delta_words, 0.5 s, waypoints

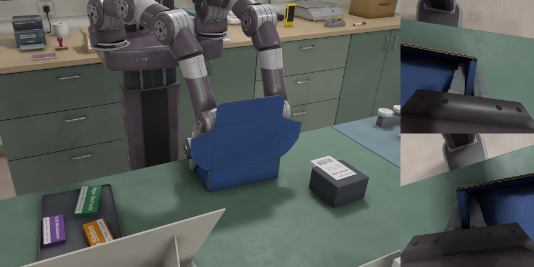R -11 665 1049, -17 91 39, 94 3 33, 15. L 207 661 1131, -11 89 45, 94 -5 33, 15. Base. Camera 689, 0 46 89, 100 -1 0

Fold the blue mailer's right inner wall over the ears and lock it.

R left 5 down 15 away 5 tipaway 4 tipleft 2 close 1 L down 6 away 5 tipaway 3 ccw 1 tipleft 1 close 2 B500500500
